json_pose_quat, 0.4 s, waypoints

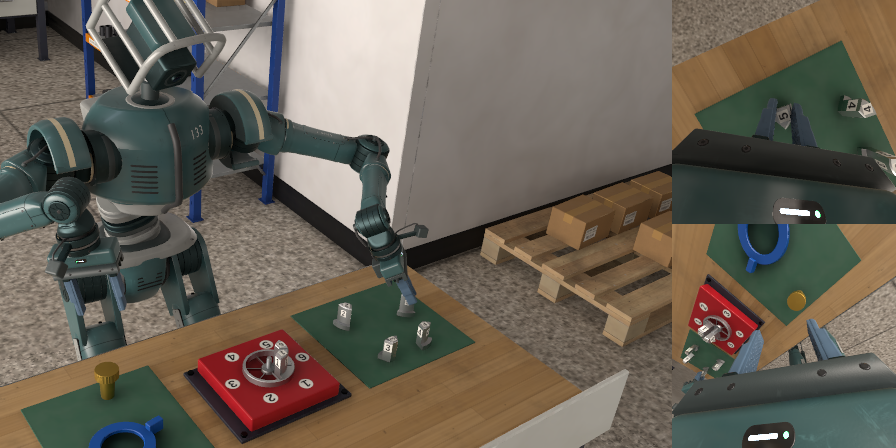R 412 -284 211, 11 19 -98, -56 -80 -22, 62. L 488 404 49, 32 40 -86, 77 -64 -1, 21. Base. Camera 1562 -747 1071, -67 57 -48, 60 79 10
{"right": {"position": [0.412, -0.284, 0.211], "rotation": [0.108, -0.948, 0.299, -0.023], "gripper": 0.062}, "left": {"position": [0.488, 0.404, 0.049], "rotation": [0.116, -0.872, -0.410, -0.241], "gripper": 0.021}, "base": [0.000, 0.000, 0.000]}

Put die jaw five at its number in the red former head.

{"left": {"position": [0.488, 0.404, 0.058], "rotation": [0.113, -0.872, -0.413, -0.239], "gripper": 0.000}}
